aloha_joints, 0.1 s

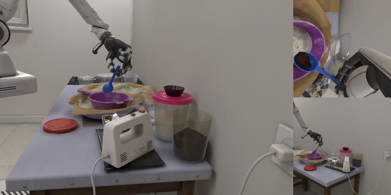R joints 13 22 115 -88 70 23, 459 -322 220, -65 -57 -50, 75 -58 -32, 10, tips 21 48 177, 33 79 178, 9 80 178, -14 61 80, -31 59 73. Torso joints 521. Camera -296 -1159 395, 73 63 -26, 66 -75 5
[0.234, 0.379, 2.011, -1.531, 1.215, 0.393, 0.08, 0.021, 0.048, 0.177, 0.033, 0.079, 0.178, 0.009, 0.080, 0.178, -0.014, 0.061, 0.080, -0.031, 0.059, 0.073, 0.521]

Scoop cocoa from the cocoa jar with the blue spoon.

[0.138, 0.514, 1.909, -1.644, 1.385, 0.209, 0.00, 0.022, 0.063, 0.173, 0.032, 0.071, 0.175, 0.008, 0.075, 0.176, -0.015, 0.060, 0.079, -0.031, 0.059, 0.073, 0.521]
